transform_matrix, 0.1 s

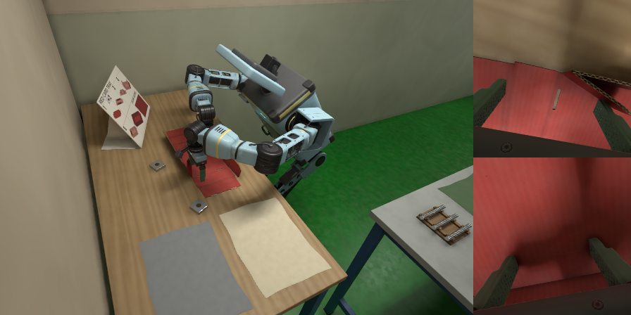R 458 -30 815, 0 0 -100, 4 -100 0, 89. L 574 147 849, -1 1 -100, 4 -100 -1, 109. Base. Camera 878 1029 1688, -38 -68 -63, -89 45 6
right matrix: 0.999 0.035 -0.001 0.458 0.035 -0.999 0.000 -0.030 -0.001 0.000 -1.000 0.815; gripper: 0.089
left matrix: 0.999 0.044 -0.005 0.574 0.044 -0.999 0.006 0.147 -0.005 -0.006 -1.000 0.849; gripper: 0.109
base: 0.000 0.000 0.000

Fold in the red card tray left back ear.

right matrix: 1.000 0.031 -0.006 0.459 0.031 -1.000 0.001 -0.031 -0.006 -0.001 -1.000 0.802
left matrix: 0.999 0.045 -0.007 0.576 0.045 -0.999 0.006 0.147 -0.006 -0.006 -1.000 0.848
